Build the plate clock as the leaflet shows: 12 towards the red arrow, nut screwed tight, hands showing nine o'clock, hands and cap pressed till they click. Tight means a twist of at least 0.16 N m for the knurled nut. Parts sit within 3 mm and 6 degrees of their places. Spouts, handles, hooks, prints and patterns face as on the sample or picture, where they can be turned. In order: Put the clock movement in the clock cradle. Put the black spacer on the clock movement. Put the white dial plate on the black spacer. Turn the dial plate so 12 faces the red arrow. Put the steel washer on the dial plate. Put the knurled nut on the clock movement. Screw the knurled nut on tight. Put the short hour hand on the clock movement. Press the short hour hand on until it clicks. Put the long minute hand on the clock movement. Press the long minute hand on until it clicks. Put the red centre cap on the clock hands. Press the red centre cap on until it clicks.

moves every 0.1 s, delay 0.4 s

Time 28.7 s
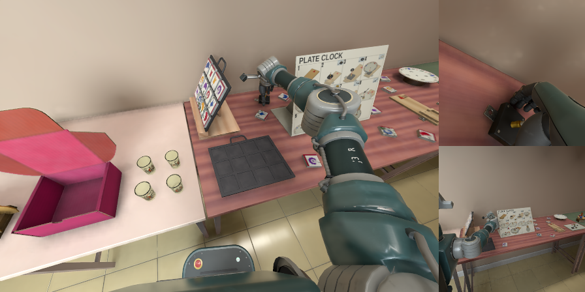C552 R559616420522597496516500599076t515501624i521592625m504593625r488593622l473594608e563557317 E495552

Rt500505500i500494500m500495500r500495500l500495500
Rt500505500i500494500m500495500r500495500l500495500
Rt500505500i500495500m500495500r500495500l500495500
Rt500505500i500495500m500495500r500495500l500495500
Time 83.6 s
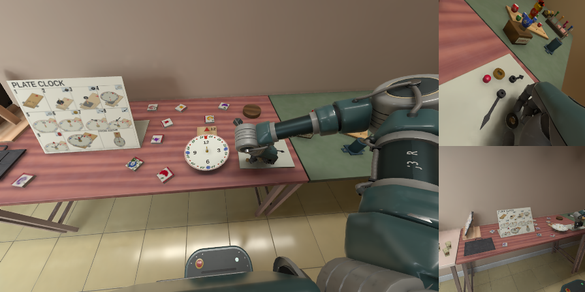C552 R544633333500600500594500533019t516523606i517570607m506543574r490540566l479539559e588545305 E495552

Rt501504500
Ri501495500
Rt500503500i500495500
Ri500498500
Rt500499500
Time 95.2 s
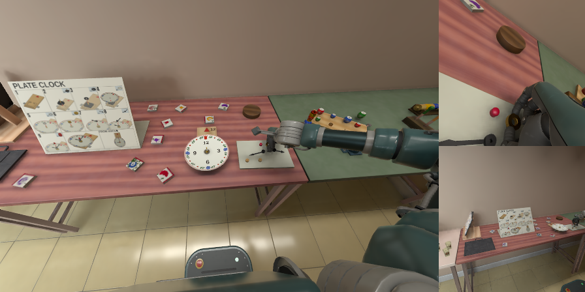C552 R556633354500600500518500598010t517529606i518564607m506544567r491540559l479540554e612552280 E495552

R499499499
hold
R497493498500499500500r500501499e500495499
R495482498500496500500e502491496
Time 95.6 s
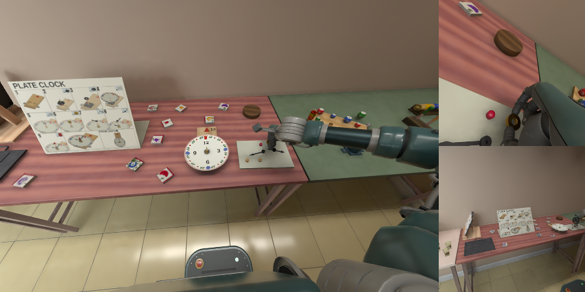C552 R556631354500600500518500598010t518529607i518564607m506544563r490541557l478541552e612552280 E495552

R489469497501493500500
R481460496503491499500
R470460493507490499500
R461464491511489499500
R455473489514489499500
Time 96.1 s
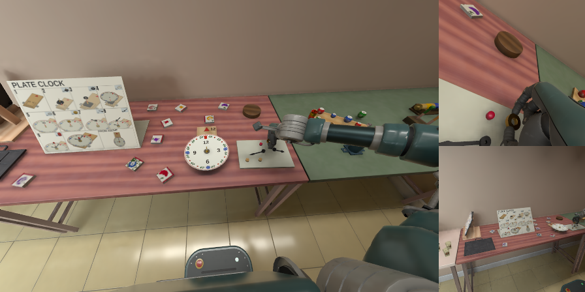C552 R555626353500600500515500599011t518529607i518564607m506545563r490542556l478542551e613549278 E495552

R450482488515489500500e489496516
R448490488513489501500
R447496488508489502500
R446499490501489501500
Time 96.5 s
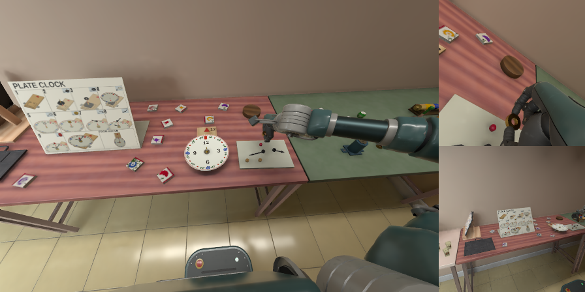C552 R543612351500599511501489599011t518529607i518564607m506545563r490542556l478542551e612546280 E495552

R445500491494488499500
R445500492488488497500e462483534
R446502492485489496500e457480533
R447506492486489496500e456484530
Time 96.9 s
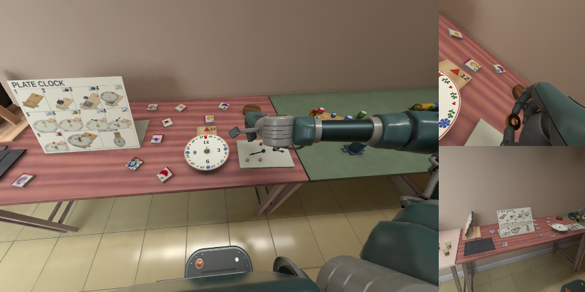C552 R523607348496597526486474596011t518529607i518564607m506545563r490542556l478542551e604544291 E495552

R451513493489490497500
R461517494493491498500
R475519495496493499500
R488515497499495500500
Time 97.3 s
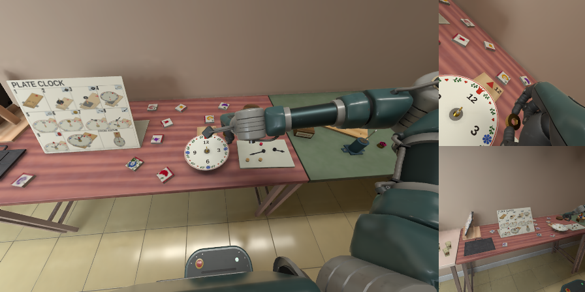C552 R501608344498600509471491595011t518529607i518564607m506545563r490542556l478542551e586538305 E495552

R496508498500498500500
hold
hold
hold
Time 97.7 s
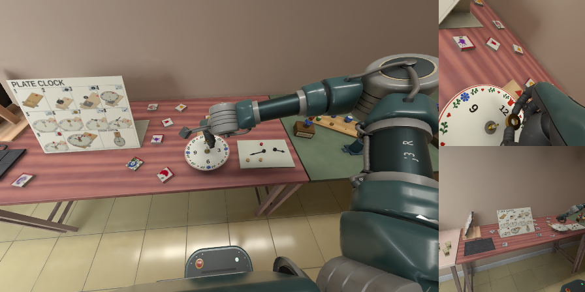C552 R488615342500600499459501591011t518529607i518564607m506545563r490542556l478542551e577540311 E495552

R498508497
R497517496
R498522496
R499519498
R499515499
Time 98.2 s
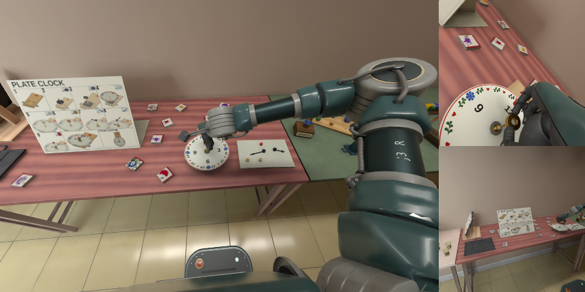C552 R487616342500600500459500591011t518529607i518564607m506545563r490542556l478542551e576541311 E495552

R499512499
R499509499
R500508499
hold
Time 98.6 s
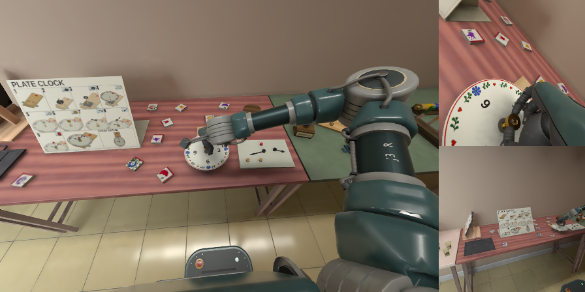C552 R487624341500600500459500591011t518529607i518564607m506545563r490542556l478542551e575546312 E495552

hold
R499500498
hold
hold
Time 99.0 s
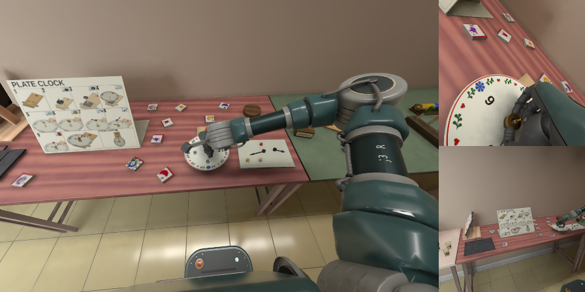C552 R487628341500600500459500591009t518530606i518564607m506545563r490542556l478542551e575548313 E495552

Rt500504499i501496499
Rt500499500i500499500
Ri500501500
Rt500498500i500502500
Rt500497500i500502500
Rt500496501i500503500
Rt500497500
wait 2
